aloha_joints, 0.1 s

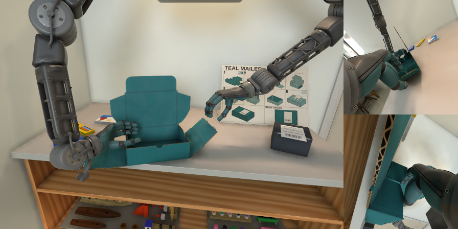R joints 39 27 -121 45 -32 97 -60, 153 -189 62, -44 89 -13, -90 -42 12, 48, tips 4 18 123, 16 78 125, 4 84 125, -12 85 122. L joints -38 57 -57 114 30 15 -35, 25 85 117, 16 -40 -90, -34 84 -43, 42, tips 15 -19 125, 21 -76 126, 4 -77 125, -13 -77 122. Torso joints 591. Base. Camera 738 14 387, -92 -12 -36, -14 99 2
[-0.657, 0.988, -0.992, 1.982, 0.523, 0.270, -0.604, 0.44, 0.015, -0.019, 0.125, 0.021, -0.076, 0.126, 0.004, -0.077, 0.125, -0.013, -0.077, 0.122, 0.673, 0.463, -2.104, 0.786, -0.559, 1.690, -1.050, 0.50, 0.004, 0.018, 0.123, 0.016, 0.078, 0.125, 0.004, 0.084, 0.125, -0.012, 0.085, 0.122, 0.591, 0.000, 0.000, 0.000]

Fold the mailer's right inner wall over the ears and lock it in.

[-0.540, 1.010, -1.138, 1.850, 0.442, 0.492, -0.489, 0.47, 0.015, -0.017, 0.125, 0.021, -0.077, 0.126, 0.004, -0.077, 0.126, -0.013, -0.077, 0.122, 0.636, 0.422, -2.100, 0.700, -0.557, 1.730, -1.099, 0.60, 0.015, 0.010, 0.124, 0.021, 0.083, 0.125, 0.004, 0.083, 0.125, -0.012, 0.085, 0.122, 0.589, 0.000, 0.000, 0.000]
